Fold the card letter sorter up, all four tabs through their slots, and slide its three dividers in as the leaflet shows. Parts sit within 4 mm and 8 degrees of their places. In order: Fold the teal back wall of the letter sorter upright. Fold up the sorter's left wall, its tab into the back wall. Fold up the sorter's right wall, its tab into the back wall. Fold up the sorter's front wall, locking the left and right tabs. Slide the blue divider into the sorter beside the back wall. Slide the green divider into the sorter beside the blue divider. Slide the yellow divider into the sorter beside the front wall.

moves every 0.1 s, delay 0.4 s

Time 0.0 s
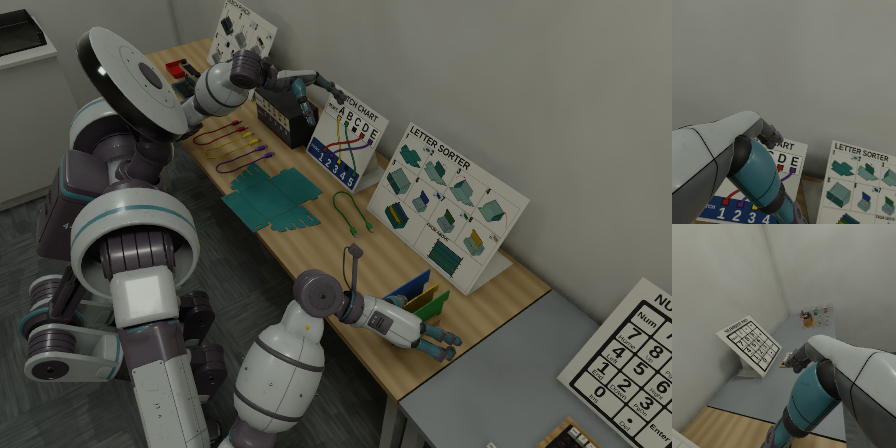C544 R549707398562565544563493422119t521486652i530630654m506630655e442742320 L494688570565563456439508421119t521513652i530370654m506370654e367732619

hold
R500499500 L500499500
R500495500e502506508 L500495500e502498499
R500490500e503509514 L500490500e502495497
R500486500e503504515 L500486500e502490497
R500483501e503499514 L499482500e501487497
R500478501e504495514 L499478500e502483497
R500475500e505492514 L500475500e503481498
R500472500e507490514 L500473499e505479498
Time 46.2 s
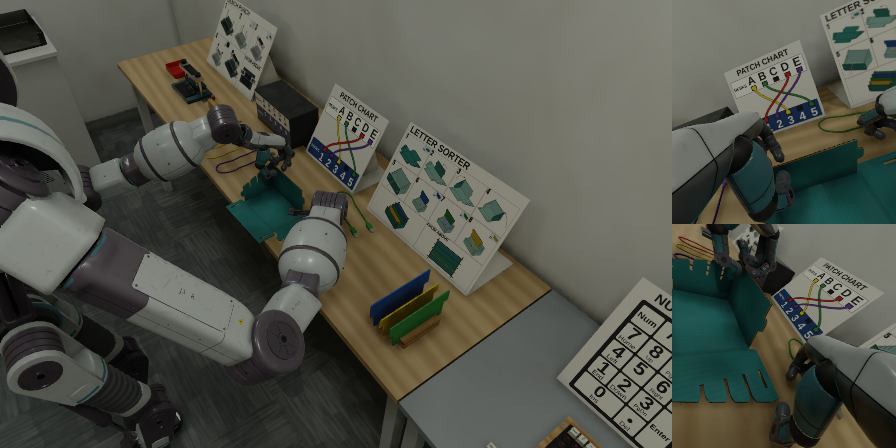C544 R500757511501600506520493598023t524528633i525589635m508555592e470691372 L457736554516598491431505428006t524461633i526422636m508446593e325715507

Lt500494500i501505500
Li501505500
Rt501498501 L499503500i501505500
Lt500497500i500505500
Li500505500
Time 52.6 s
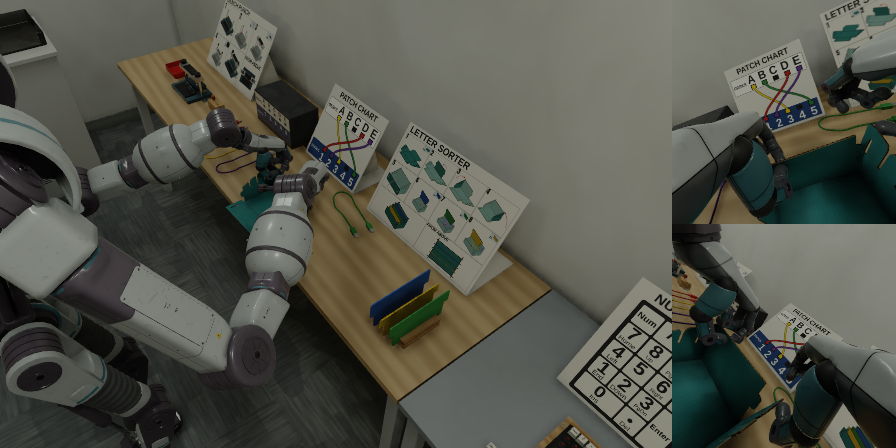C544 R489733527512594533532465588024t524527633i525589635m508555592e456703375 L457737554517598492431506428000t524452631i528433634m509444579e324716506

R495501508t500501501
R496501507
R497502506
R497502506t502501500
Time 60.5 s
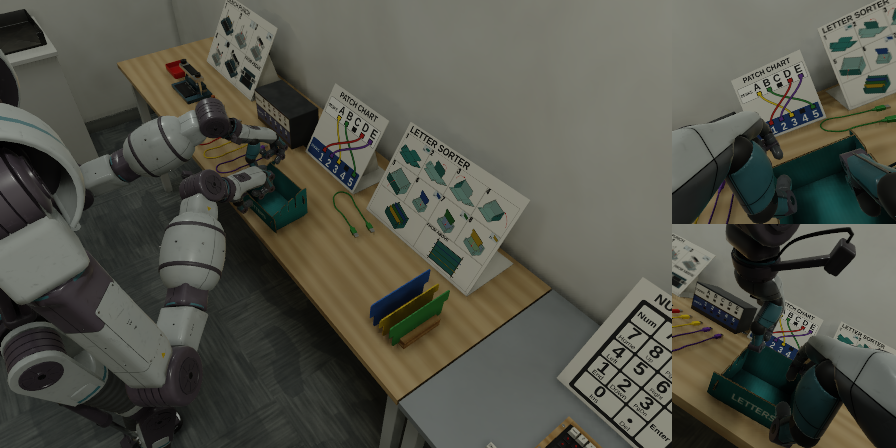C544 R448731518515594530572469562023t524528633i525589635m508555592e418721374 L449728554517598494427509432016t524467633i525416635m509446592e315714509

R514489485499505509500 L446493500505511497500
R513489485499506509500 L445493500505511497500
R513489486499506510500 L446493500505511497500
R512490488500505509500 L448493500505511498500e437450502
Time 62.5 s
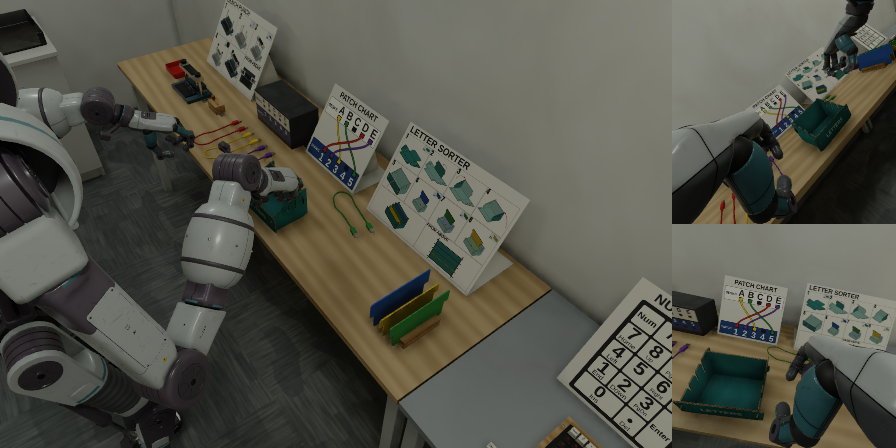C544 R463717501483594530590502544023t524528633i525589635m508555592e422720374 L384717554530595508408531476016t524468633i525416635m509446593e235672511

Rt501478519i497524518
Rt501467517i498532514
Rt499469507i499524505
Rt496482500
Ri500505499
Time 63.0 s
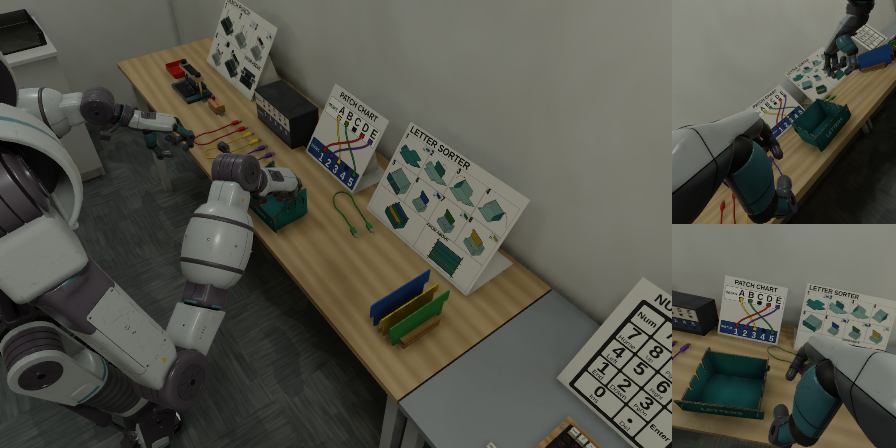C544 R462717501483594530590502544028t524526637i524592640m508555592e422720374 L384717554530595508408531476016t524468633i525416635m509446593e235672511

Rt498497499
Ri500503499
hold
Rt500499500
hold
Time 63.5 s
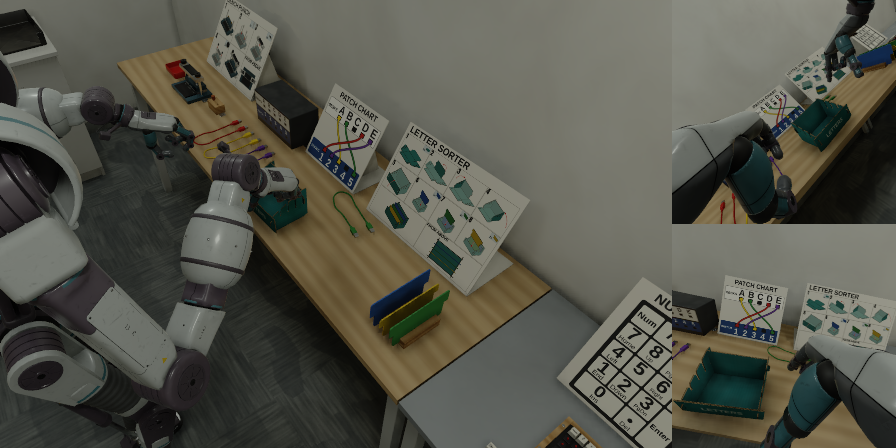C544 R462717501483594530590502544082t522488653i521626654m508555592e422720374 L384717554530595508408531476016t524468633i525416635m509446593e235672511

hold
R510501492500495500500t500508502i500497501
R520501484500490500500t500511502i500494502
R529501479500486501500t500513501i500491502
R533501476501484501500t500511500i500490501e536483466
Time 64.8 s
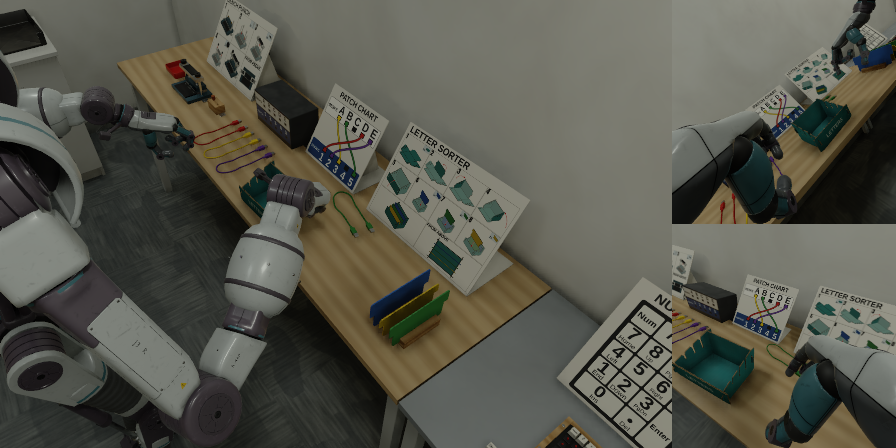C544 R483718484473594521567502574052t522510653i521609655m508555592e444708352 L384717554530595508408531476016t524468633i525416635m509446593e235672511

R533500476500484501500t500502499i500495499
R533501476500484501500t501514497i502484497m500499497
R533501476500484500500t500499500i500498500m500500501
R533502476500484500500t500500501i500500501m500500501
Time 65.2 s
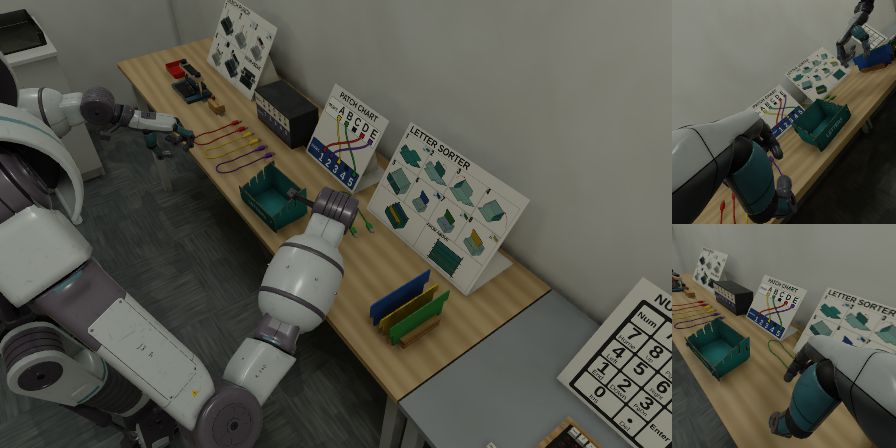C544 R497718473469594514547502588033t521522653i521596655m508555592e455698343 L384717554530595508408531476016t524468633i525416635m509446593e235672511

R533501476500483500500t499496501i499505501m500500502
R532502476500483500500
R532502476499484500500
R532501476499484500500
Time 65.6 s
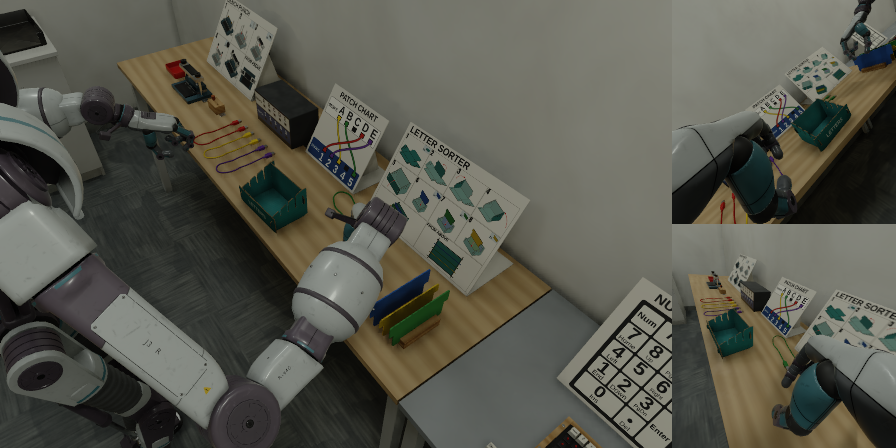C544 R511719462466594506524502597017t522531652i523583653m509554591e464690341 L384717554530595508408531476016t524468633i525416635m509446593e235672511

R532500476499484500500
R532501476499483500500
R532501477499484500500
R529501479499485500500
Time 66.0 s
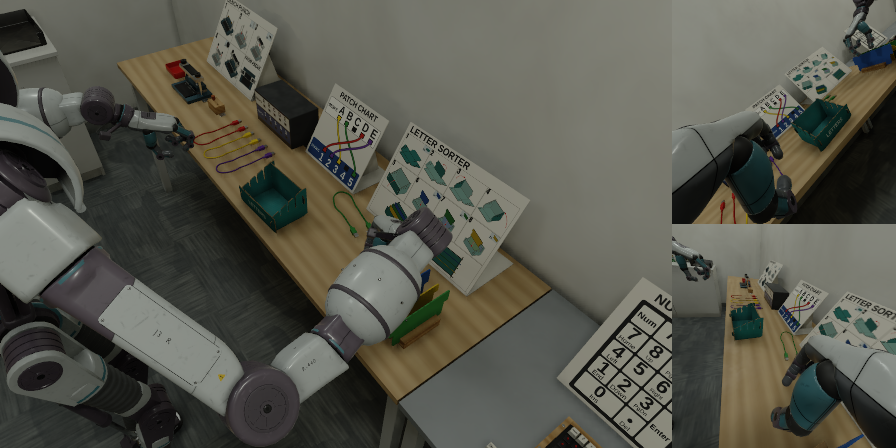C544 R525719451466594498499502600023t521528653i522588654m509554593e472683345 L384717554530595508408531476016t524468633i525416635m509446593e235672511

R524501482499487499500
R517501487499490499500
R509501493
hold
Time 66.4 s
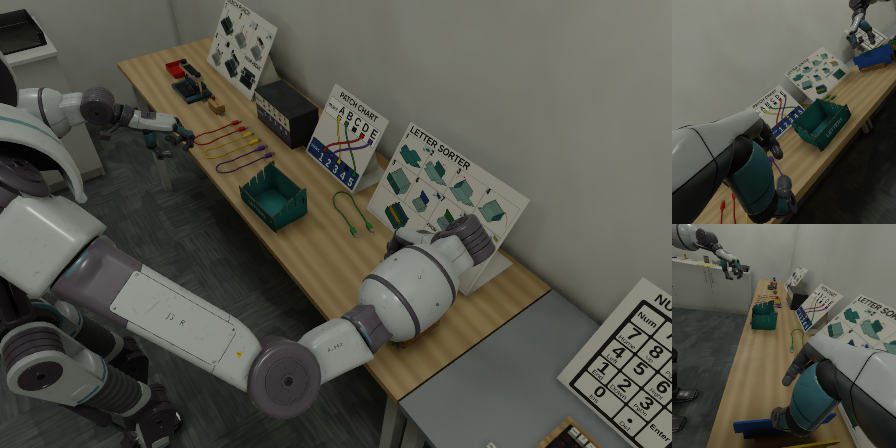C544 R538719441467594491477501597023t521528653i522588654m509554593e481676353 L384717554530595508408531476016t524468633i525416635m509446593e235672511

hold
hold
R499500500502500497500
R499500499505500493500
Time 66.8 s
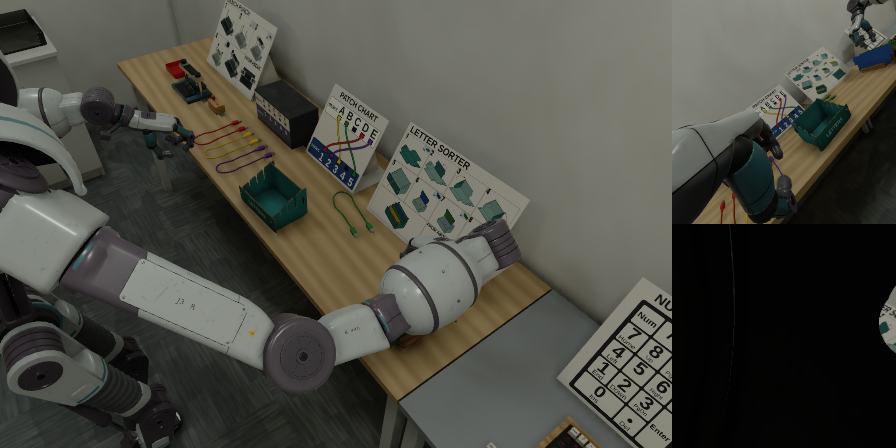C544 R547720434469594485461501592023t521528653i522588654m509554593e486670359 L384717554530595508408531476016t524468633i525416635m509446593e235672511

R498499498507500490500
R497499497509500488500
R497499497509500488500
R497500498509500488500
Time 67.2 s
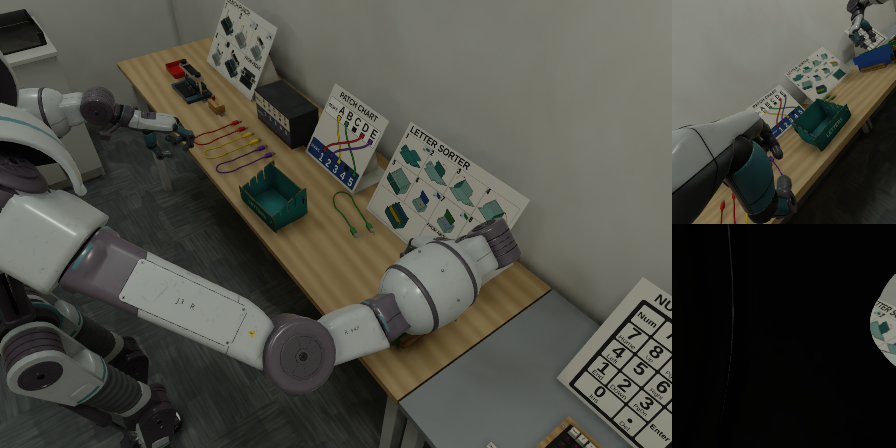C544 R547720434471595486461502592023t521528653i522588654m509554593e485671358 L384717554530595508408531476016t524468633i525416635m509446593e235672511

R497500498510500488500
R497501498510500489500
R498500498508500490500
R498500498506500492500
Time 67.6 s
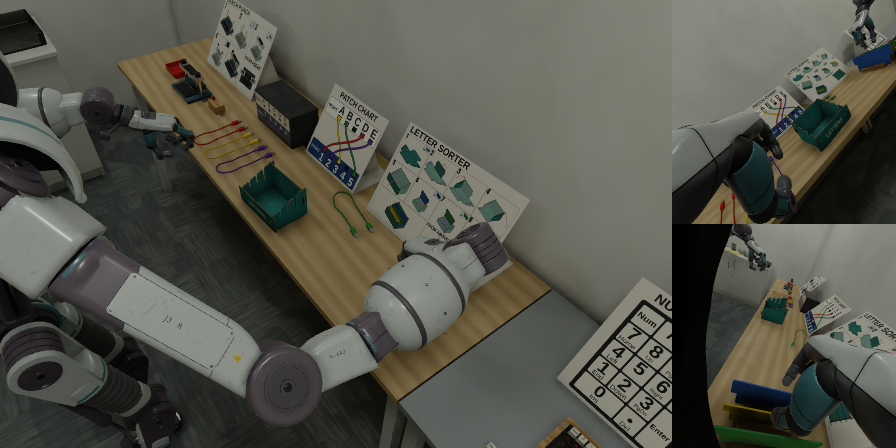C544 R547720433487599497460498592023t521528653i522588654m509554593e480674347 L384717554530595508408531476016t524468633i525416635m509446593e235672511

hold
hold
hold
hold
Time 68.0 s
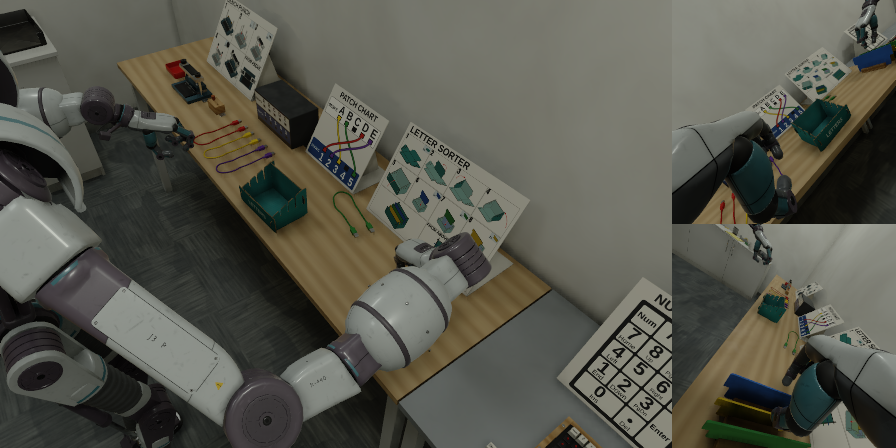C544 R547720433505599510460493591023t521528653i522588654m509554593e473678336 L384717554530595508408531476016t524468633i525416635m509446593e235672511

R495510509501500500500t500501500
R490519517t500505500i500496500
R491524515
R498520507t500504500
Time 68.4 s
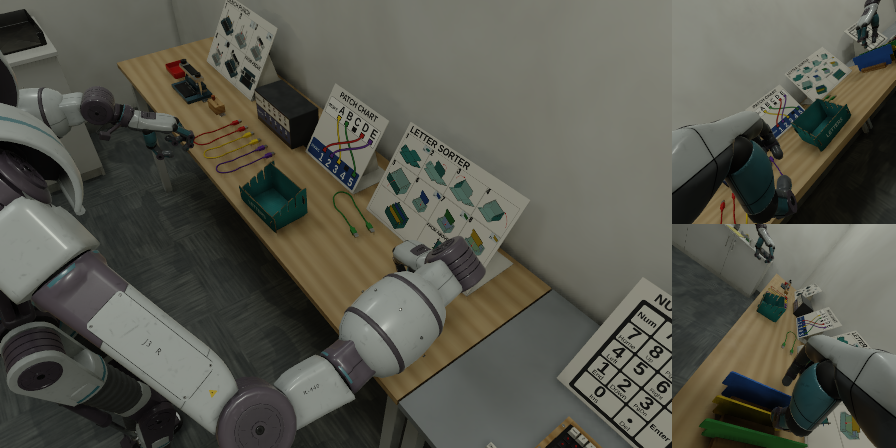C544 R546720433508599512459492591023t521528653i522588654m509554593e472679334 L384717554530595508408531476016t524468633i525416635m509446593e235672511

R500513502t500503500i500496500 L500500500
Rt500503500
Rt500503500i500496500
Rt500503500i501496500
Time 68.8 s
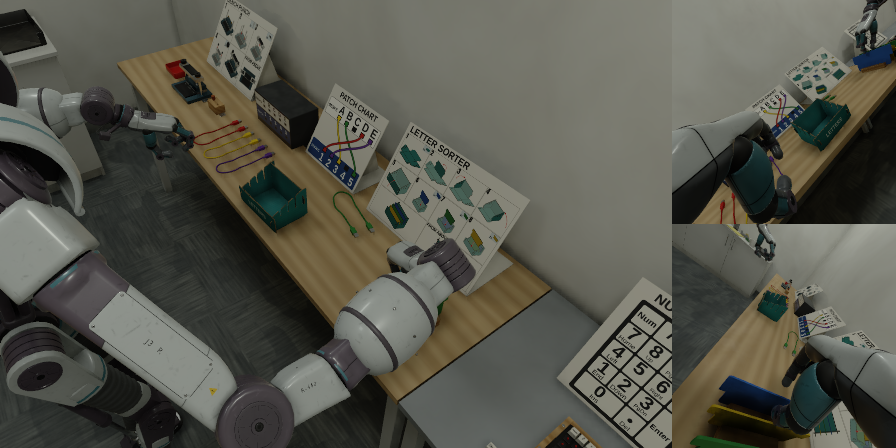C544 R544726438508599513459491591018t521531653i523585654m509554593e470682337 L384717554530595508408531476016t524468633i525416635m509446593e235672511

Rt500503500i501496500
R500500500t500503500i501496500
Rt500504500i500496500
Ri500496500
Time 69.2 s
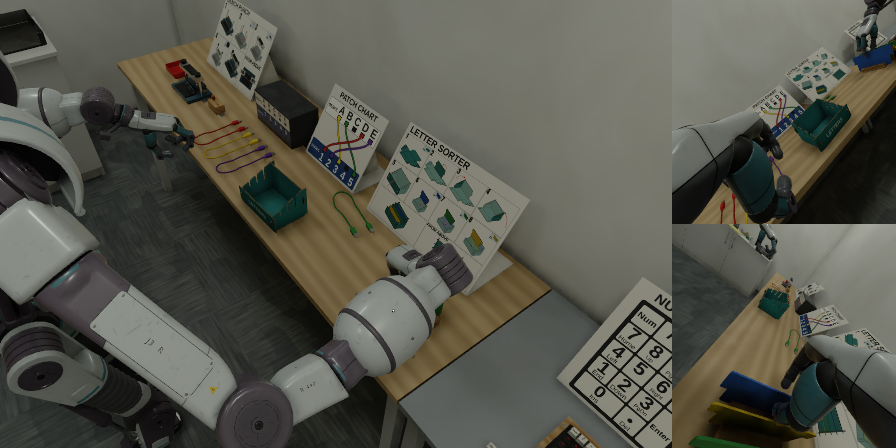C544 R544730438508599513459491591012t521535653i523581655m509554593e470683338 L384717554530595508408531476016t524468633i525416635m509446593e235672511

Rt500504500i500496500
Rt499504500i500496500
Ri500496500
Rt500504500i501496500
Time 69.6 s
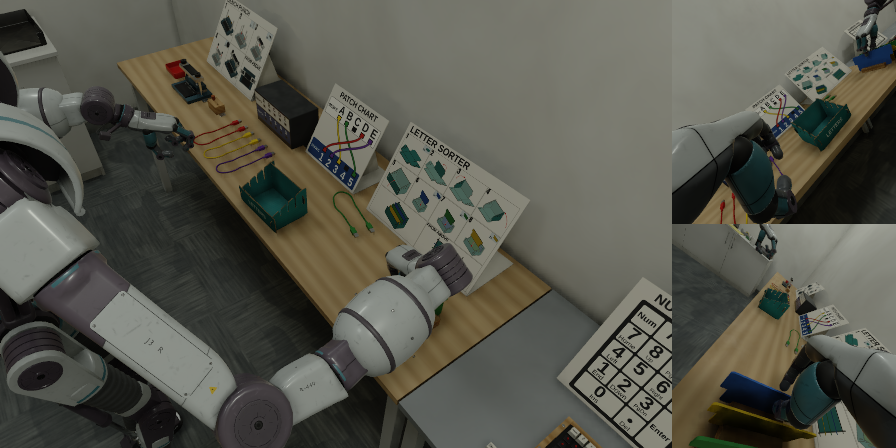C544 R544730438508599513459491591006t522539653i524576655m509554593e469683338 L384717554530595508408531476016t524468633i525416635m509446593e235672511

Rt500504500i500496500
Rt500504500i500496500
Rt500504500i500496500
Rt500501499i500498499
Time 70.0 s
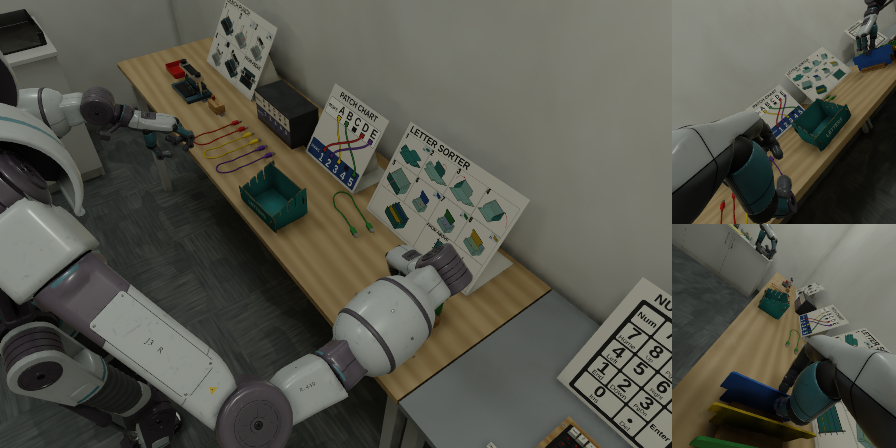C544 R544730438508599513459491591000t521543653i524571655m509554593e469683338 L384717554530595508408531476016t524468633i525416635m509446593e235672511

Rt501505498i501494498m500500498
Rt501510496i502491496m500499496
R500499500t501511496i502489496
R500489500m500500496
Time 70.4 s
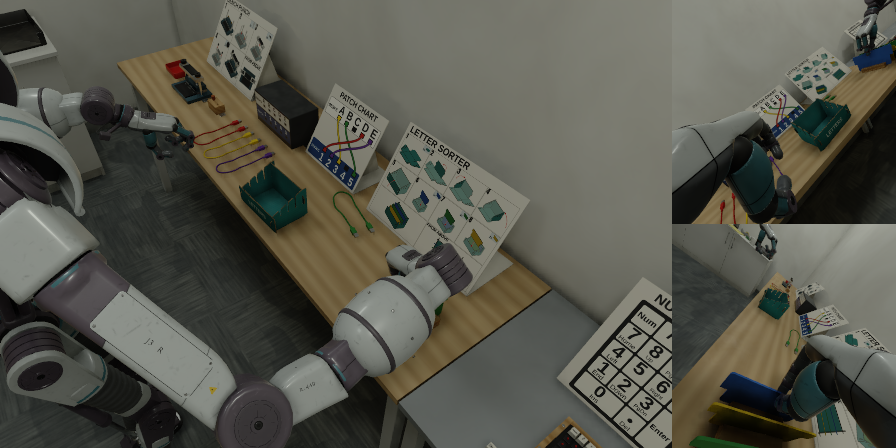C544 R544730438508599513459491591000t521547653i525568655m509554593e469683338 L384717554530595508408531476016t524468633i525416635m509446593e235672511

R500477500t501510497m500500496
R501464500m500500496
R499457501500501500500m500500496
R495453505500503500500
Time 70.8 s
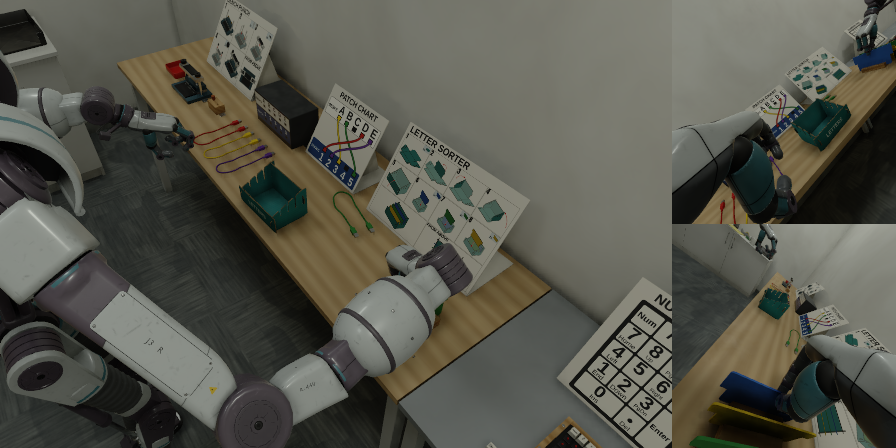C544 R544730438508599513459491591000t521548652i525566655m509553589e469683338 L384717554530595508408531476016t524468633i525416635m509446593e235672511

R489457512500505501500m500500496
R480470524500510501500
R472485534500514500500m500501497
R467495540500516500500
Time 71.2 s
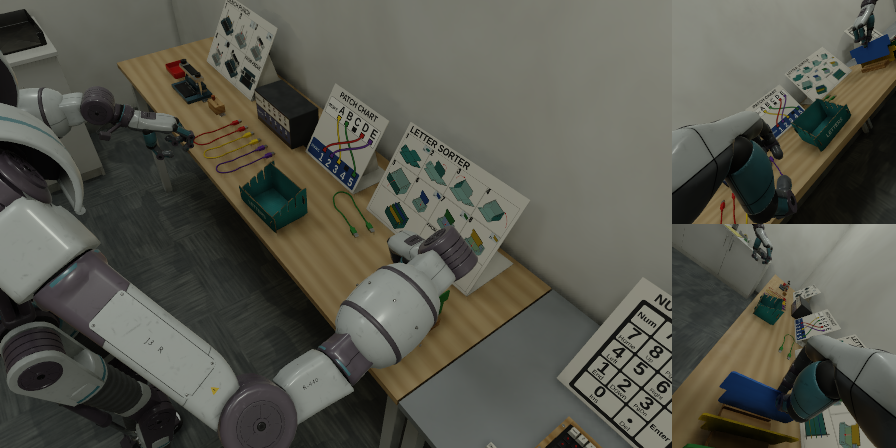C544 R544718438509599513460491591000t521548652i525566655m509554585e472679336 L384717554530595508408531476016t524468633i525416635m509446593e235672511

R466498541501517500500
R466500540501518500500m500501499
R466500540500517500500e488522520
R466500541500517500500
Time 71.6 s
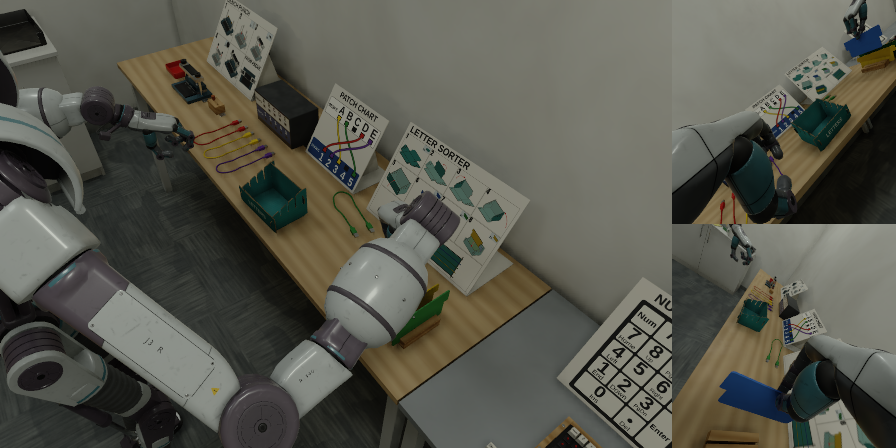C544 R535702448510599511473492596000t521548652i525566655m509554580e472678335 L384717554530595508408531476016t524468633i525416635m509446593e235672511

R466500541501517500500
R466500541501517499500
R466500541500517499500
R466500541500517499500e483524546
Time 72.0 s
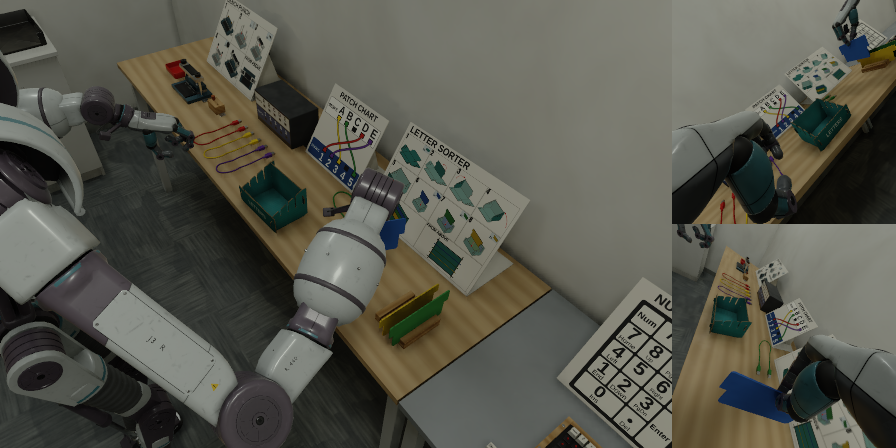C544 R521701465512599508499492600000t521548652i525566655m509555579e468686342 L384717554530595508408531476016t524468633i525416635m509446593e235672511

R466500541500517499500e480523549
R466501541499517499500
R466499541499517499500
R465500540499517500500
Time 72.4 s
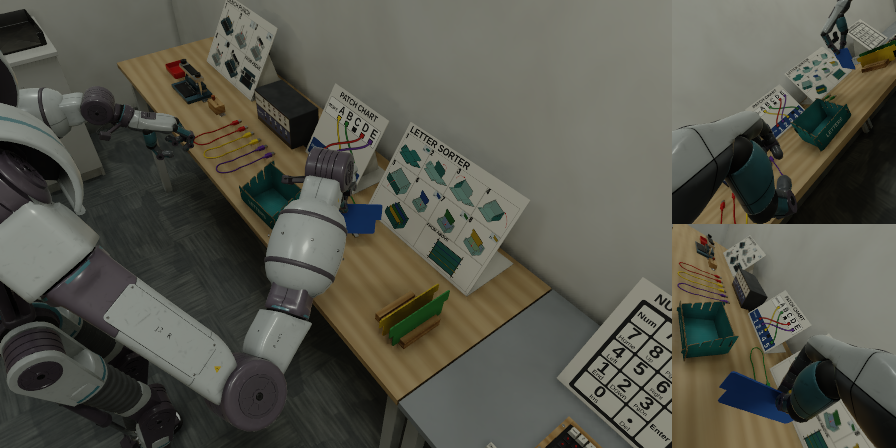C544 R507701483514599505525491596000t521548652i525566655m509556579e463695356 L384717554530595508408531476016t524468633i525416635m509446593e235672511

R466501540500517499500
R466500541500517499500e478506553
R465500541499517499500e494494549
R466501541499517499500e507484546
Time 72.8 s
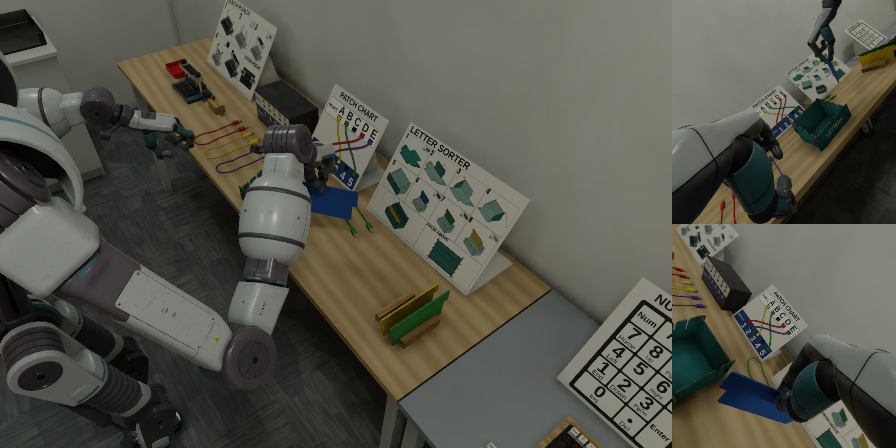C544 R493701501515599501549491587000t521548652i525566655m509556579e455704378 L384717554530595508408531476016t524468633i525416635m509446593e235672511

R468501540499517499500e498486549
R468501539499517500500e481492553
R468500538500516500500e473494551
R474504530500512500500
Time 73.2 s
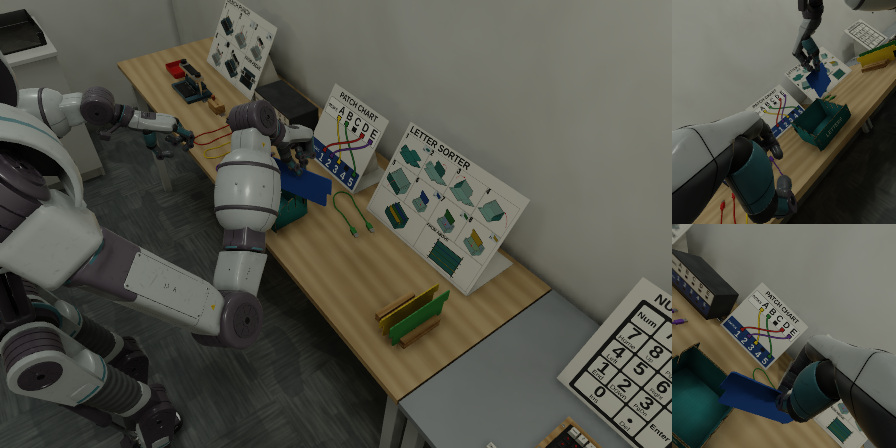C544 R478701518514599498570491571000t521548652i525566655m509556579e448706401 L384717554530595508408531476016t524468633i525416635m509446593e235672511

R483508519499508500500
R493506508
hold
hold
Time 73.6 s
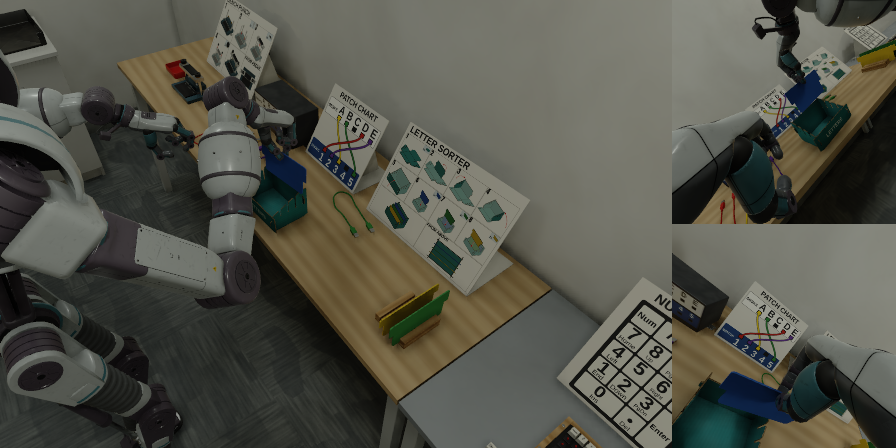C544 R464701535514599494586491550000t521548652i525566655m509556579e442701422 L384717554530595508408531476016t524468633i525416635m509446593e235672511

hold
R499509500502500497500t502509497
R499519499503500495500
R500527498
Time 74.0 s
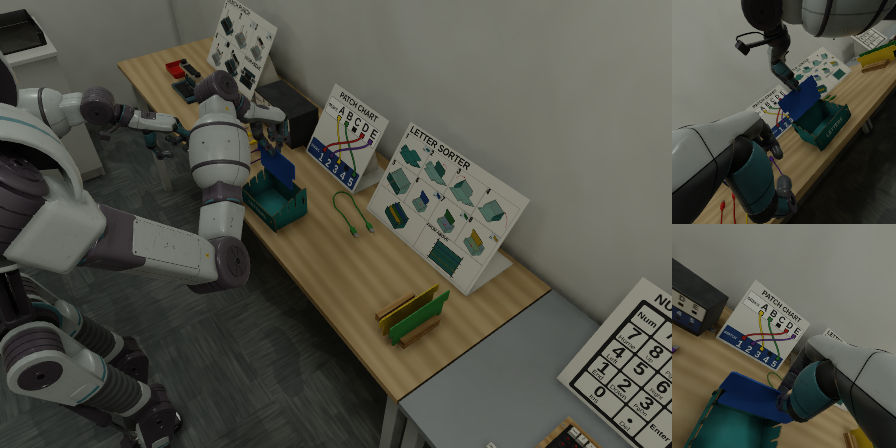C544 R460703540513599492589492544000t521548652i525566655m509556579e437700429 L384717554530595508408531476016t524468633i525416635m509446593e235672511

R501528499501500499500
R500526500e498505491
R499522500
R500511500
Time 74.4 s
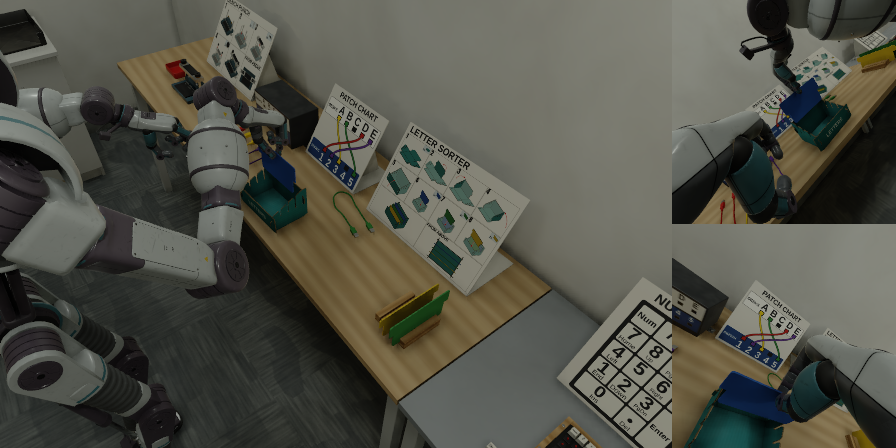C544 R460708540517598494589487544000t522548652i525566655m509556579e437702426 L384717554530595508408531476016t524468633i525416635m509446593e235672511

hold
hold
hold
hold
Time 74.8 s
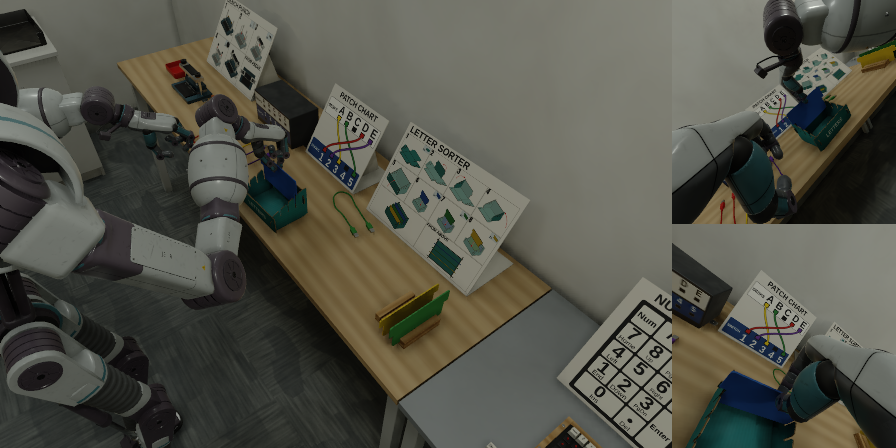C544 R460718540518598495589486544000t522548652i525566655m509556579e435705422 L384717554530595508408531476016t524468633i525416635m509446593e235672511

R500502500
R500504500
R500505499
R500505499
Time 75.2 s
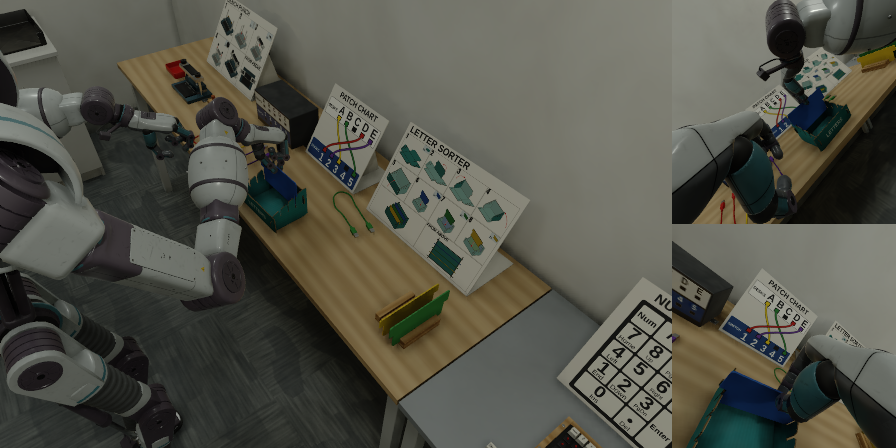C544 R460719540518598495589486544000t522548652i525566655m509556579e435705422 L384717554530595508408531476016t524468633i525416635m509446593e235672511

R500506500
R500506500
R500505500
R500505500
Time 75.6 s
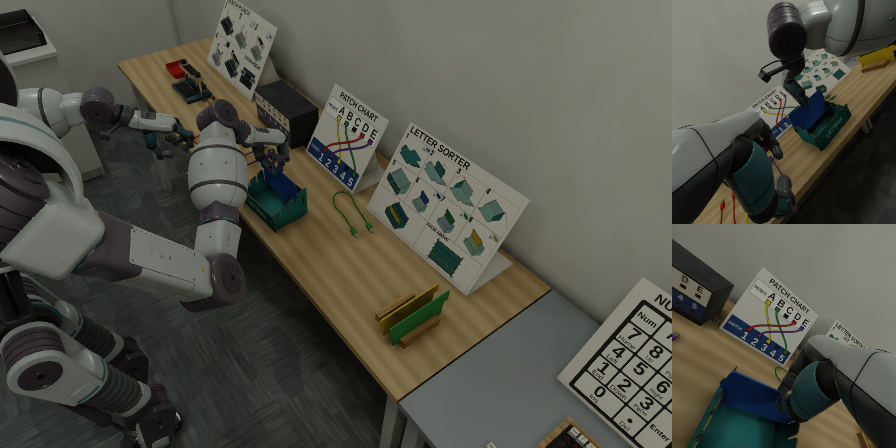C544 R460721540518598495589486544000t522548652i525566655m509556579e435706421 L384717554530595508408531476016t524468633i525416635m509446593e235672511

R499506500500500499500
R499506500
R500505500
R500505500
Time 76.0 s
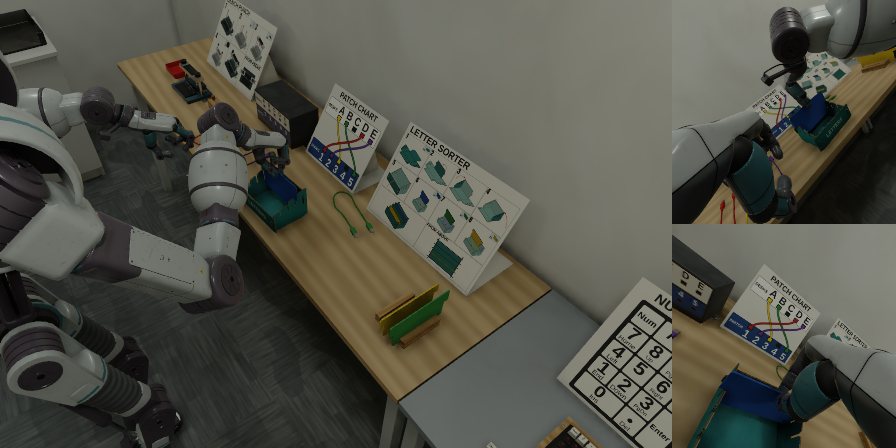C544 R460723540518598495589486544000t522548652i525566655m509556579e434706420 L384717554530595508408531476016t524468633i525416635m509446593e235672511

R500506499
R500506499
R500505500
R500505500501500499500
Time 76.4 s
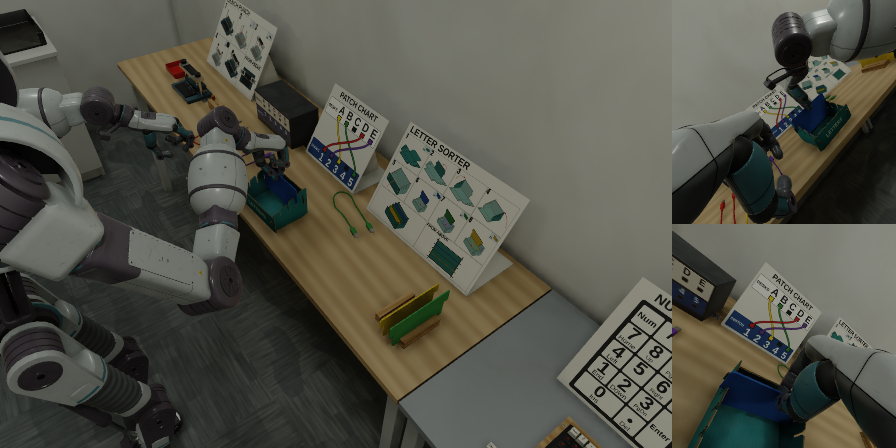C544 R460725540518598495589486544000t522548652i525566655m509556579e434707420 L384717554530595508408531476016t524468633i525416635m509446593e235672511

R499505500
R499506500
R500506500
R500505500
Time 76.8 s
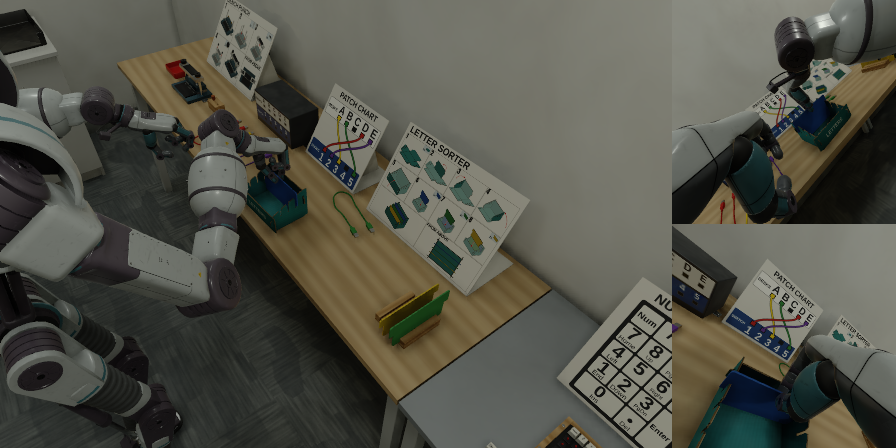C544 R460728540519598495589485544000t522548652i525566655m509556579e433707419 L384717554530595508408531476016t524468633i525416635m509446593e235672511

R500504500
R500504500
R500504500
hold
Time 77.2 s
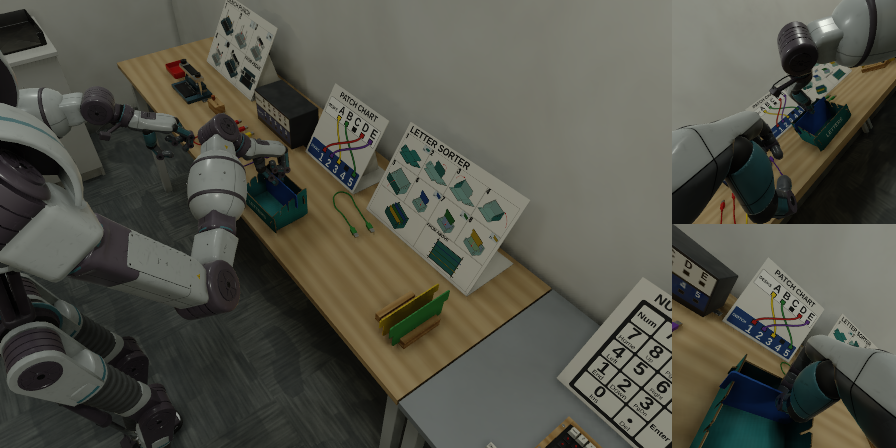C544 R460731539519598496589484544000t522548652i525566655m509556579e432708418 L384717554530595508408531476016t524468633i525416635m509446593e235672511

R500500500
hold
hold
hold
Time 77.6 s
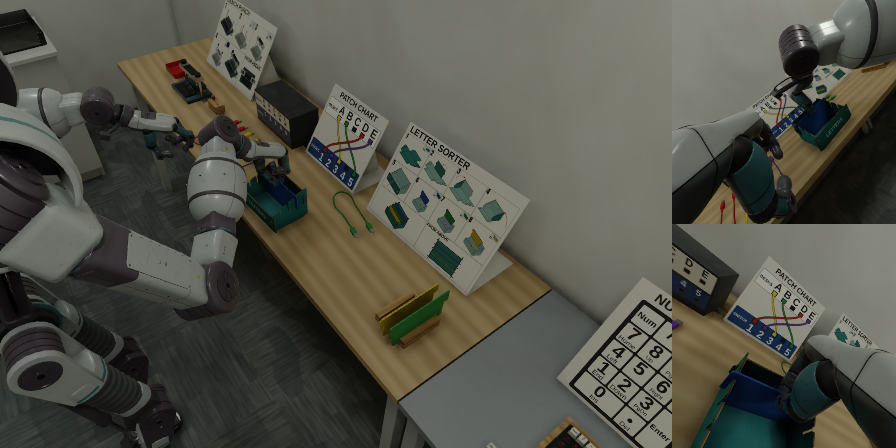C544 R460732540519598496589484544000t522548652i525566655m509556579e432708418 L384717554530595508408531476016t524468633i525416635m509446593e235672511

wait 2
Rt501497499i500499500
Rt502498499i500499500
Rt502498499i500499500
Rt502496500
Rt501494500i500500499
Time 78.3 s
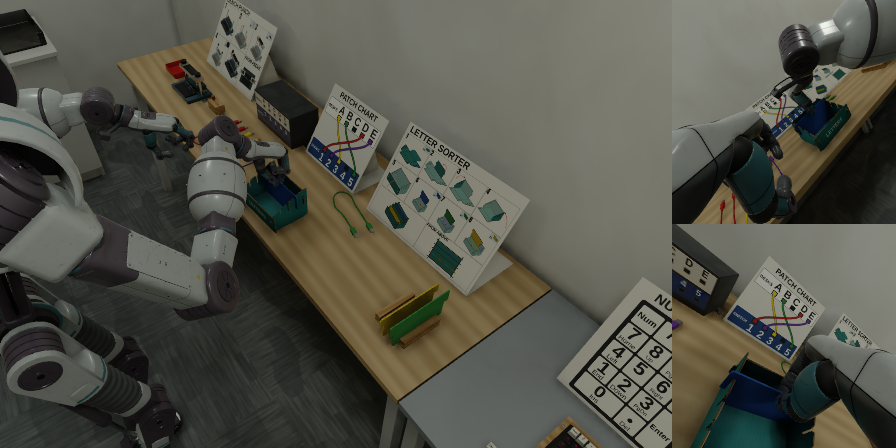C544 R460732540519598496589484544000t522548652i525566655m509556579e432708418 L384717554530595508408531476016t524468633i525416635m509446593e235672511

Rt500492501
Rt498494501i500501500
Rt497497501
hold
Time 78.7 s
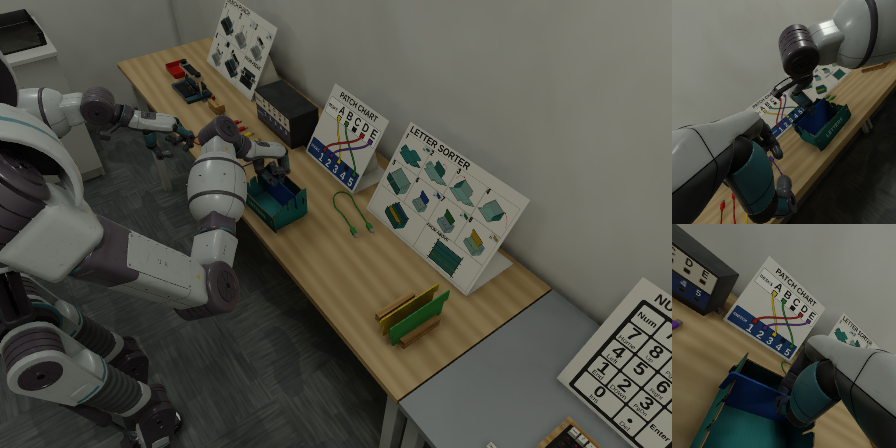C544 R460732540519598496589484544000t523544652i525566655m509556579e432708418 L384717554530595508408531476016t524468633i525416635m509446593e235672511

hold
hold
R500484500t501503500i499511500m500499514
R502469497500499500500t501499500i498514500
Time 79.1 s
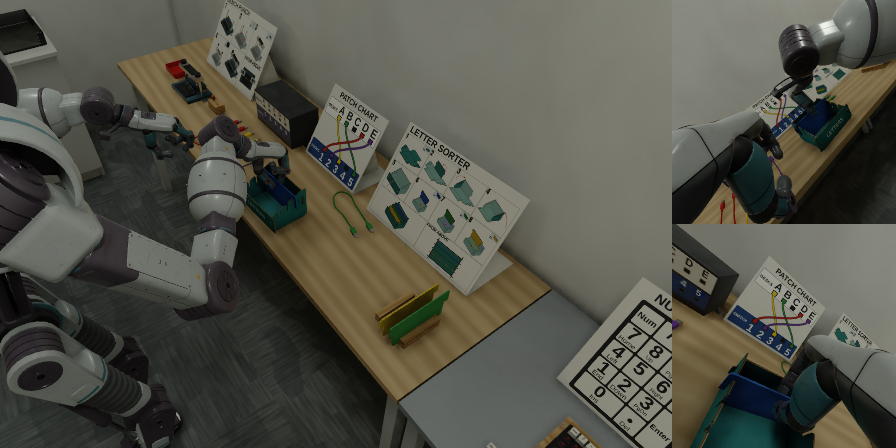C544 R460732540519598496589484544004t522536653i525566654m509556579e432708418 L384717554530595508408531476016t524468633i525416635m509446593e235672511

R512468485500495500500t501495500i498515500
R523479471499490500500t500491500i498512500e528498469
R531490462499487501500t500492500i499509500e533499454
R534497459499485501500i499505500e532498446
R535502458499485501500e531496442
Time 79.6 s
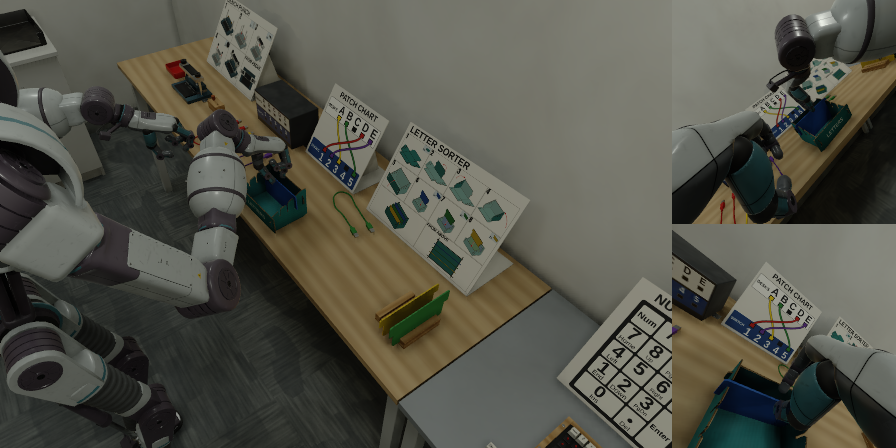C544 R460725539520598496588484544007t521537653i524575654m509554590e433708419 L384717554530595508408531476016t524468633i525416635m509446593e235672511

R535502459499485501500e530491441
R534502459500485501500e528487440
R535501458500485501500e527483440
R535502457499485501500e526480440
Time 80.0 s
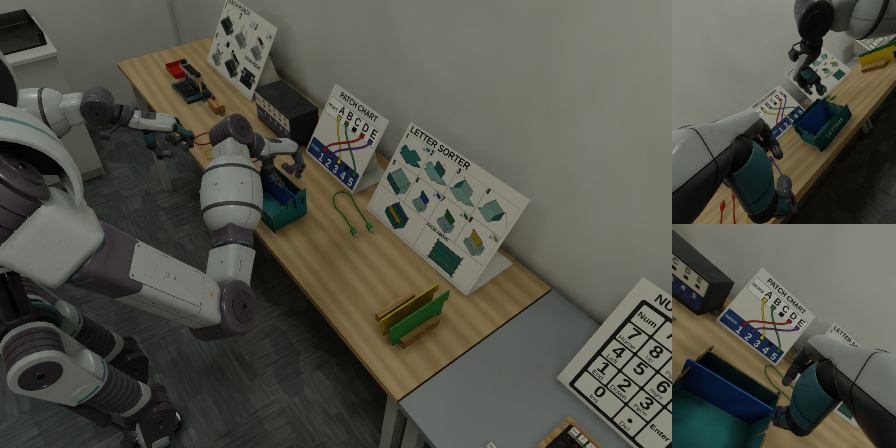C544 R472719525520598498579485560023t521528653i522588654m509555593e446707401 L384717554530595508408531476016t524468633i525416635m509446593e235672511

R535502457499485501500e525476441
R535502458500485502500e524471442
R535501458500485502500
R535501458500485501500
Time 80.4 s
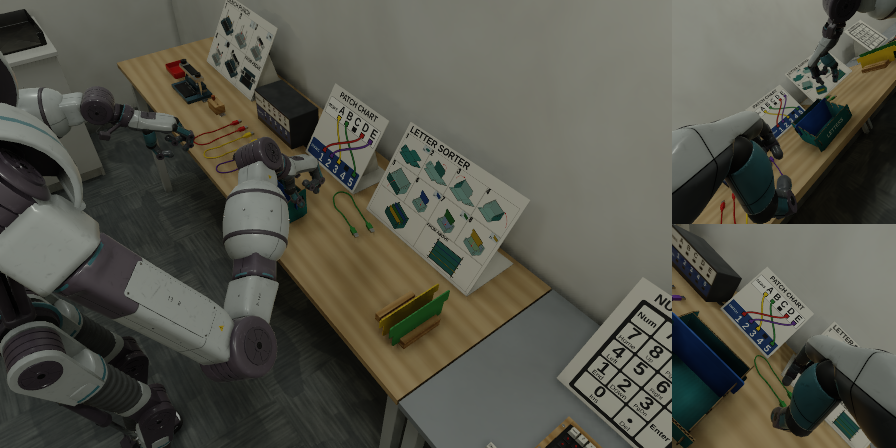C544 R486720507520598502563486576023t521528653i522588654m509555593e458702375 L384717554530595508408531476016t524468633i525416635m509446593e235672511

R536502458500485501500
R536502458500485501500
R536502458500485502500
R536502458499485502500
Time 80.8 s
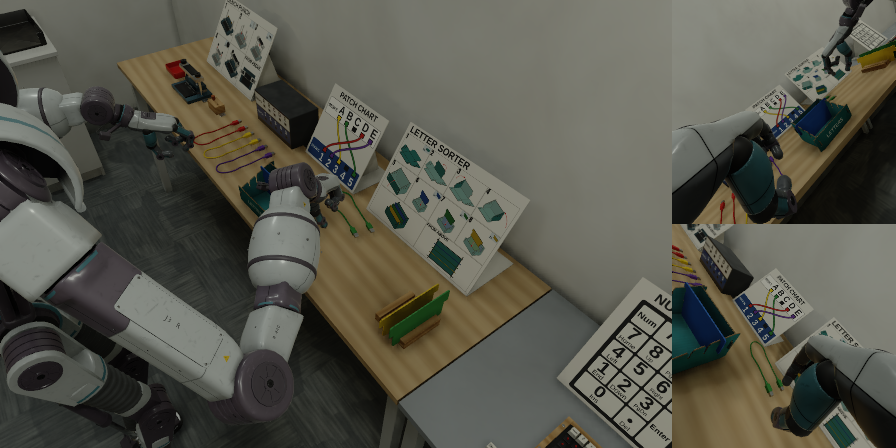C544 R500720489519598504544488589024t521527653i522588654m509555593e468690351 L384717554530595508408531476016t524468633i525416635m509446593e235672511

R536501458500485501500
R536501457500485501500
R536501457500485501500
R536501458499485501500
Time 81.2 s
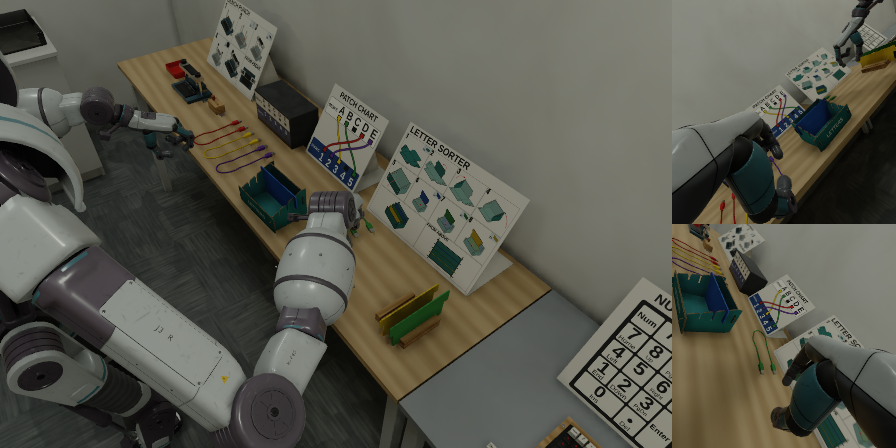C544 R515721471517598508523489597024t521527653i522588654m509555593e475674332 L384717554530595508408531476016t524468633i525416635m509446593e235672511

R536502458499485501500
R535502459499485501500
R535502459499485501500
R535501459499485501500
